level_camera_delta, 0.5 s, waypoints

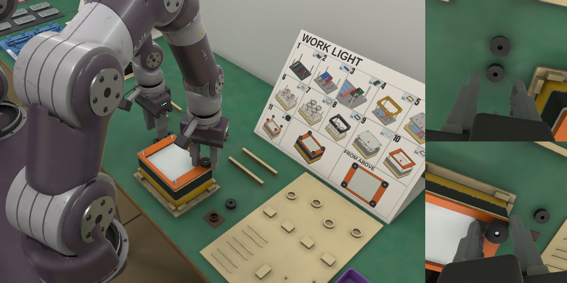R -19 648 647, 0 100 1, 96 0 -29, 34. L -150 686 805, 1 100 0, 66 0 -75, 38. Base. Camera 1543, 0 67 74, 100 0 0

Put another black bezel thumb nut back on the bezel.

R500500499500549500482 L500499500 B500500500
